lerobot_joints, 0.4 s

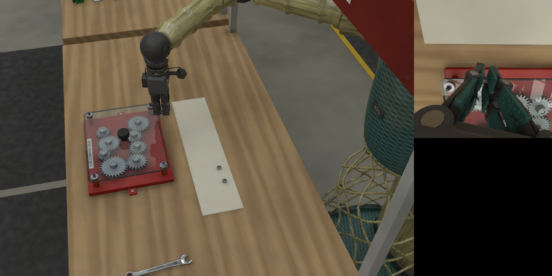R joints 90 48 92 96 91 92 -116, 793 -253 96, -1 1 -100, 27 96 1, 8. Torso joints 623. Base. Camera 904 878 1090, -16 -69 -71, -98 22 0
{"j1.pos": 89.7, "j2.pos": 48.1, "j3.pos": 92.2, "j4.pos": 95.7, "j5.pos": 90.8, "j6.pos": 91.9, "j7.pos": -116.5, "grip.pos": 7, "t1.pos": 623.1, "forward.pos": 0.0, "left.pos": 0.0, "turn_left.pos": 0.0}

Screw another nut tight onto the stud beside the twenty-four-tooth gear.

{"j1.pos": 89.8, "j2.pos": 50.0, "j3.pos": 91.8, "j4.pos": 90.1, "j5.pos": 90.6, "j6.pos": 91.7, "j7.pos": -149.6, "grip.pos": 5, "t1.pos": 620.9, "forward.pos": 0.0, "left.pos": 0.0, "turn_left.pos": 0.0}
